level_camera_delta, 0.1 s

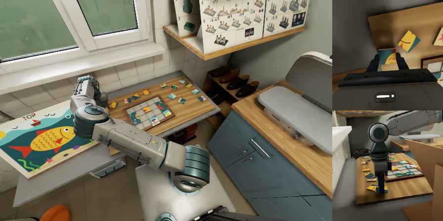R -431 648 520, 0 100 0, 92 0 39, 47. Camera 1538, 0 79 61, 100 0 0

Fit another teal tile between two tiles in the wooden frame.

R530488504500515500490
